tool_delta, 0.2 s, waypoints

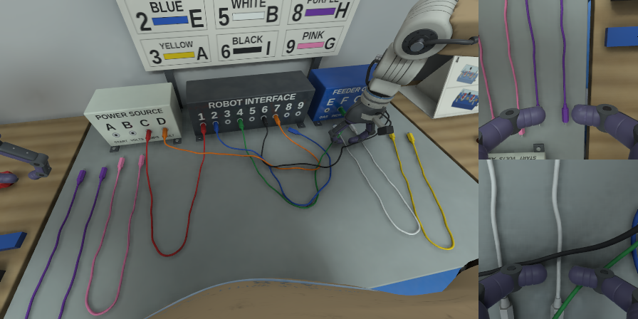R 319 411 369, 0 100 0, -100 0 -9, 19, tips 0 -18 130, 0 17 131. L -389 289 170, 0 100 0, -98 0 -17, 23, tips 0 20 131, 0 -19 131. Base. Camera 415, 0 80 60, 100 0 0

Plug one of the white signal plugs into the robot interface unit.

R492501502500500500501t500500499i500500500 L500500500500500500500t500501500i500500500 B500500500
